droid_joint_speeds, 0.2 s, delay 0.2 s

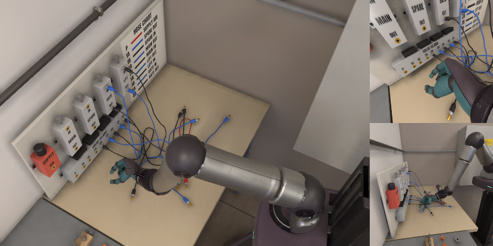R joints -11 63 -16 102 21 -40 72, 670 -48 80, 71 31 -63, 40 -92 0, 12, tips 15 27 124, 15 66 125, 6 43 74, -10 40 66, -21 39 59. Torso joints 789. Base. Camera 245 507 1280, 16 -57 -80, -96 -27 0

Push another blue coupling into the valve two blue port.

[0.32, -0.05, 0.06, 0.06, -1.07, -0.07, 0.09, 0.87, 0.000, 0.000, 0.000, 0.000, 0.000, 0.000, 0.000, 0.000, 0.000, 0.000, 0.000, 0.000, 0.000, 0.000, 0.000, 0.000, 0.000, 0.000, 0.00]
